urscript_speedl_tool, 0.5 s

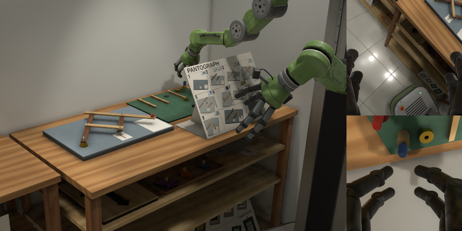R 69 706 2319, -26 82 51, -89 0 -46, 29, tips 18 -23 147, 18 22 147, -18 23 146, -18 -23 147. L 210 497 1240, -62 73 29, 8 -31 95, 126, tips 18 74 147, 18 -74 147, -18 -74 147, -18 74 147. Base. Camera 809, 1 38 93, 100 -2 0

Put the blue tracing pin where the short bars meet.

speedl(in_tool([0.037, -0.003, 0.052, 0.00, 0.00, 0.00]), a=5) # right
rq_move(195) # right
set_thumb([0.000, 0.000, 0.000]) # right
set_index([0.000, 0.000, 0.000]) # right
set_middle([0.000, 0.000, 0.000]) # right
set_ring([0.000, 0.000, 0.000]) # right
speedl(in_tool([0.000, 0.000, 0.000, 0.00, 0.00, 0.00]), a=5) # left
rq_move(0) # left
set_thumb([0.000, 0.000, 0.000]) # left
set_index([0.000, 0.000, 0.000]) # left
set_middle([0.000, 0.000, 0.000]) # left
set_ring([0.000, 0.000, 0.000]) # left
set_base([0.000, 0.000, 0.000])
